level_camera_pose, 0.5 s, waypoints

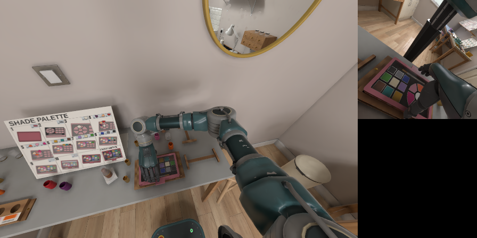R -114 576 234, 3 100 -1, 23 -2 -97, 96, tips 15 -16 121, 21 111 122, 4 108 124, -12 109 120, -28 105 102. Base. Camera 628, 0 72 69, 100 0 0
R471644309503600499523498403096t500500500i500500500m500500500r500500500l500500500 B500500500

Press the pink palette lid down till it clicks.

R475644310499600500523500403096t500507502i500491504m500495501r500495502l500497502 B500499500
